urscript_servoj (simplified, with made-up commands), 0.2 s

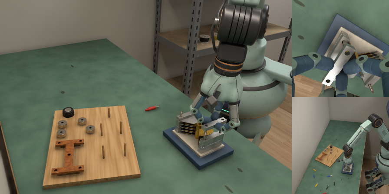R joints -25 16 110 -10 46 132, 393 179 98, 1 -5 -100, -18 -98 4, 13, tips 0 -19 133, 10 8 131, -9 7 131. Torso joints 223. Base. Camera 890 457 497, -59 -62 -52, -74 67 3
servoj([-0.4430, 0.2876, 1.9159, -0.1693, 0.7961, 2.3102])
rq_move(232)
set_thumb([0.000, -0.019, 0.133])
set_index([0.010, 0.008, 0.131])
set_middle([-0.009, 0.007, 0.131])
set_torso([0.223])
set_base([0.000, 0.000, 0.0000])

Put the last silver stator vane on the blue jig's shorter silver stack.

servoj([-0.4490, 0.2840, 1.9274, -0.1863, 0.7785, 2.3217])
rq_move(255)
set_thumb([0.000, -0.015, 0.130])
set_index([0.008, 0.005, 0.129])
set_middle([-0.007, 0.004, 0.129])
